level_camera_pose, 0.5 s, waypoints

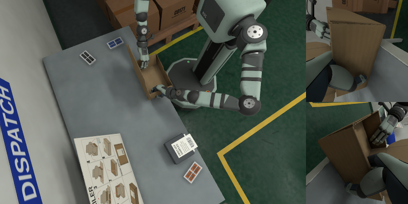R -42 950 556, -30 94 -12, 38 0 -93, 31, tips 13 22 103, 18 66 105, 3 65 105, -11 63 102. L 41 954 347, -53 81 -25, 44 1 -90, 3, tips 15 -33 103, 19 -48 104, 4 -49 103, -10 -50 102. Base. Camera 977, 3 95 31, 100 -3 0
R489737389470594488538500407031t500500500i500500500m500500500r500500500 L510739337447581475544501410003t500500500i500500500m500500500r500500500 B500500500

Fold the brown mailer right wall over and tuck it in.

R488738388471595489538501407007t501514496i499489498m500493499r500494499 L510742336446581475544501410000t504467479i497519490m500507497r501503499
